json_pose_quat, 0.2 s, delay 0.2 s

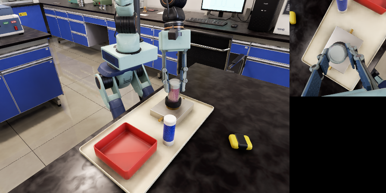R 525 -128 122, 29 -17 -94, -53 -84 -1, 43. Camera 905 -546 445, -67 50 -55, 61 79 -1
{"arm": {"position": [0.525, -0.128, 0.122], "rotation": [0.042, 0.946, -0.275, 0.166], "gripper": 0.043}}

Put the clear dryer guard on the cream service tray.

{"arm": {"position": [0.525, -0.128, 0.130], "gripper": 0.033}}
